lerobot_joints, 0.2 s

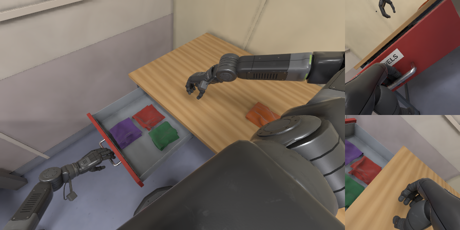R joints 28 90 -50 118 60 -37 32, 387 -398 905, -1 0 -100, 99 17 -1, 32, tips 15 23 124, 21 70 125, 4 70 125, -13 71 122, -28 73 109. L joints 29 27 -54 57 119 -52 -104, 424 92 673, 6 -42 -91, -13 90 -42, 56, tips 15 -11 124, 21 -82 126, 4 -82 125, -13 -83 122, -28 -85 109. Torso joints 333. Base. Head -34 54. Camera 58 -43 1414, 47 -33 -82, -56 -83 1
{"right_j1.pos": 28.2, "right_j2.pos": 90.3, "right_j3.pos": -49.6, "right_j4.pos": 117.6, "right_j5.pos": 60.4, "right_j6.pos": -37.0, "right_j7.pos": 31.6, "right_grip.pos": 34, "right_thumb_x.pos": 14.9, "right_thumb_y.pos": 23.0, "right_thumb_z.pos": 124.1, "right_index_x.pos": 21.2, "right_index_y.pos": 70.0, "right_index_z.pos": 125.2, "right_middle_x.pos": 4.0, "right_middle_y.pos": 70.3, "right_middle_z.pos": 125.0, "right_ring_x.pos": -12.8, "right_ring_y.pos": 71.5, "right_ring_z.pos": 121.8, "right_little_x.pos": -27.9, "right_little_y.pos": 72.7, "right_little_z.pos": 109.2, "left_j1.pos": 29.4, "left_j2.pos": 27.4, "left_j3.pos": -53.6, "left_j4.pos": 57.1, "left_j5.pos": 119.4, "left_j6.pos": -51.5, "left_j7.pos": -104.1, "left_grip.pos": 59, "left_thumb_x.pos": 14.6, "left_thumb_y.pos": -11.0, "left_thumb_z.pos": 124.4, "left_index_x.pos": 20.9, "left_index_y.pos": -82.1, "left_index_z.pos": 125.6, "left_middle_x.pos": 4.2, "left_middle_y.pos": -82.2, "left_middle_z.pos": 125.1, "left_ring_x.pos": -12.9, "left_ring_y.pos": -82.6, "left_ring_z.pos": 121.9, "left_little_x.pos": -27.8, "left_little_y.pos": -84.9, "left_little_z.pos": 109.0, "t1.pos": 333.1, "forward.pos": 0.0, "left.pos": 0.0, "turn_left.pos": 0.0, "pan.pos": -34.4, "tilt.pos": 54.4}

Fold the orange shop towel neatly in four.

{"right_j1.pos": 25.7, "right_j2.pos": 98.7, "right_j3.pos": -53.1, "right_j4.pos": 115.7, "right_j5.pos": 69.5, "right_j6.pos": -26.0, "right_j7.pos": 23.5, "right_grip.pos": 34, "right_thumb_x.pos": 15.0, "right_thumb_y.pos": 22.8, "right_thumb_z.pos": 124.1, "right_index_x.pos": 21.2, "right_index_y.pos": 70.3, "right_index_z.pos": 125.5, "right_middle_x.pos": 4.0, "right_middle_y.pos": 70.2, "right_middle_z.pos": 125.1, "right_ring_x.pos": -12.8, "right_ring_y.pos": 71.5, "right_ring_z.pos": 121.7, "right_little_x.pos": -27.8, "right_little_y.pos": 72.6, "right_little_z.pos": 109.1, "left_j1.pos": 29.4, "left_j2.pos": 27.6, "left_j3.pos": -53.6, "left_j4.pos": 57.3, "left_j5.pos": 119.3, "left_j6.pos": -51.4, "left_j7.pos": -104.0, "left_grip.pos": 59, "left_thumb_x.pos": 14.7, "left_thumb_y.pos": -10.9, "left_thumb_z.pos": 124.4, "left_index_x.pos": 20.9, "left_index_y.pos": -82.0, "left_index_z.pos": 125.6, "left_middle_x.pos": 4.2, "left_middle_y.pos": -82.3, "left_middle_z.pos": 125.1, "left_ring_x.pos": -12.9, "left_ring_y.pos": -81.9, "left_ring_z.pos": 122.0, "left_little_x.pos": -27.8, "left_little_y.pos": -85.5, "left_little_z.pos": 109.3, "t1.pos": 332.4, "forward.pos": 0.0, "left.pos": 0.0, "turn_left.pos": 0.0, "pan.pos": -34.3, "tilt.pos": 54.4}
